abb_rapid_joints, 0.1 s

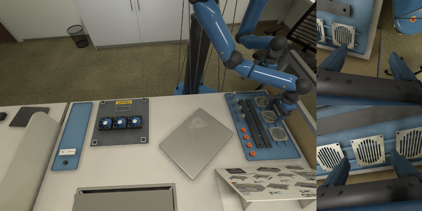R joints -28 36 59 0 -96 -39, 577 52 812, 0 0 -100, -92 38 0, 92. L joints -17 -9 131 0 -113 84, 372 126 863, 15 -5 -99, -91 38 -16, 94. Torso joints 647. Base. Camera 740 -700 1598, -53 19 -83, 42 91 -6
T_ROB_R: MoveAbsJ [-28.2,36.3,59.4,0.0,-95.8,-39.2], vmax, fine, tool0;
T_ROB_R: g_MoveTo 91.9;
T_ROB_L: MoveAbsJ [-17.0,-8.9,130.8,0.2,-112.5,84.4], vmax, fine, tool0;
T_ROB_L: g_MoveTo 94.0;
Set_torso [647.2];
Set_base [0.0,0.0,0.0];

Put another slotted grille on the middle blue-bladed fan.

T_ROB_R: MoveAbsJ [-28.2,36.5,54.6,0.0,-90.9,-39.2], vmax, fine, tool0;
Set_base [0.0,0.2,0.0];
